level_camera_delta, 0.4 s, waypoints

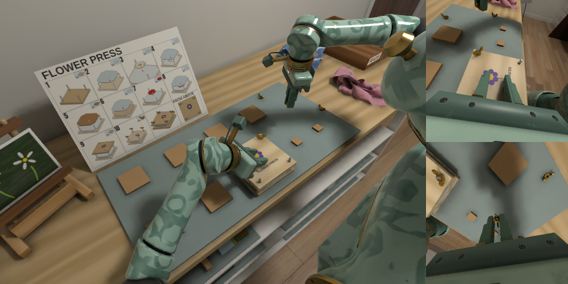R 221 494 632, -1 100 1, -7 -1 100, 12. L 103 531 444, 65 59 48, 59 1 -81, 30. Base. Camera 595, -2 73 69, 100 3 0

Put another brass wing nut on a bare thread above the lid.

R488502394499530500488 L500506500499500501500 B500500500
